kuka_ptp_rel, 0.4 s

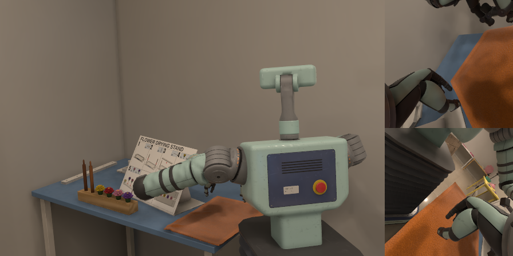R joints 81 31 -73 93 132 -82 -41, 386 36 74, 3 -3 -100, -71 70 -4, 14, tips 13 21 104, 12 58 105, 5 36 63. L joints 43 61 -41 119 66 -64 31, 498 174 72, 20 4 -98, -69 72 -12, 14, tips 13 -21 104, 13 -58 105, 5 -37 62. Torso joints 221. Base. Camera -1205 565 746, 96 -18 -21, -19 -98 -2

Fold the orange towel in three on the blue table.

R: PTP_REL {A1 -4.45, A2 5.30, A3 2.50, A4 -5.64, A5 4.07, A6 -3.99, A7 -8.60}
R: GRIP(13.7)
L: PTP_REL {A1 12.14, A2 -17.72, A3 -6.77, A4 -16.40, A5 -5.53, A6 -17.82, A7 17.35}
L: GRIP(13.7)
